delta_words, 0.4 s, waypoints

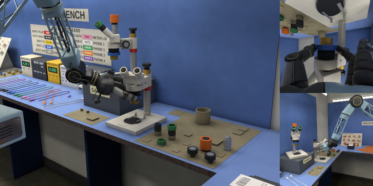R -41 448 1460, 87 46 18, -19 -4 98, 58, tips 0 -42 176, 30 108 171, 0 39 178, -30 99 175. Base. Camera 599, 0 29 96, 100 2 0

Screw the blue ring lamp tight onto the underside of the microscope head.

R right 1 near 3 ccw 20 close 15t500512498i500501500m500481496r500501500 B500500500
